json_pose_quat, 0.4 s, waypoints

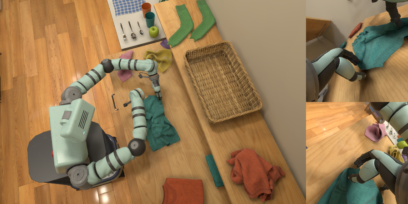R 495 161 826, 0 -25 -97, -1 97 -25, 35, tips 13 16 104, 18 63 105, 4 63 105. L 643 164 825, 2 -26 -97, -11 96 -26, 35, tips 13 -15 104, 18 -63 105, 4 -63 105. Base. Camera 498 -398 2130, 7 37 -93, 96 -28 -4
{"right": {"position": [0.495, 0.161, 0.826], "rotation": [0.001, 0.005, -0.992, 0.126], "gripper": 0.035, "thumb": [0.013, 0.016, 0.104], "index": [0.018, 0.063, 0.105], "middle": [0.004, 0.063, 0.105]}, "left": {"position": [0.643, 0.164, 0.825], "rotation": [0.004, -0.057, 0.990, -0.131], "gripper": 0.035, "thumb": [0.013, -0.015, 0.104], "index": [0.018, -0.063, 0.105], "middle": [0.004, -0.063, 0.105]}, "base": [0.000, 0.000, 0.000]}

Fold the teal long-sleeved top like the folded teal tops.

{"right": {"position": [0.495, 0.164, 0.828], "thumb": [0.013, 0.015, 0.105], "index": [0.018, 0.064, 0.105]}, "left": {"position": [0.642, 0.167, 0.827], "thumb": [0.013, -0.015, 0.105]}}
